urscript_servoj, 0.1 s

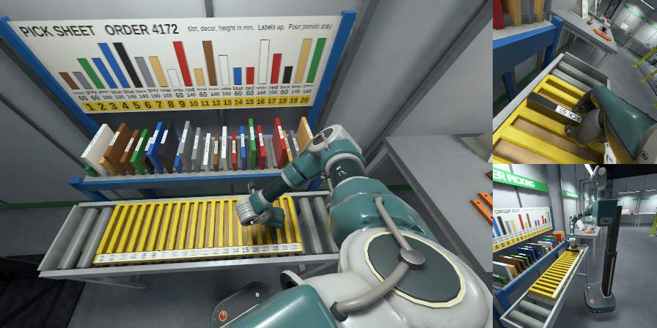R joints 65 40 -126 104 -126 88 23, 332 -263 830, 16 -10 -98, -42 -91 2, 16, tips 15 25 124, 15 68 125, 6 44 68, -10 41 62, -22 39 56. Torso joints 863. Base. Head -26 52. Camera 121 -37 1577, 55 -27 -79, -44 -90 0
servoj([1.1324, 0.7009, -2.2051, 1.8128, -2.2072, 1.5418, 0.3986])
rq_move(213)
set_thumb([0.015, 0.025, 0.124])
set_index([0.015, 0.068, 0.125])
set_middle([0.006, 0.044, 0.068])
set_ring([-0.010, 0.041, 0.062])
set_little([-0.022, 0.039, 0.056])
set_torso([0.863])
set_base([0.000, 0.000, 0.0000])
set_head([-0.4547, 0.9091])

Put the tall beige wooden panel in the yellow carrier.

rq_move(215)
set_thumb([0.016, 0.026, 0.125])
set_index([0.014, 0.067, 0.125])
set_middle([0.006, 0.044, 0.070])
set_ring([-0.010, 0.041, 0.063])
set_little([-0.021, 0.039, 0.058])
set_base([0.000, 0.000, -0.0001])
set_head([-0.4519, 0.9071])
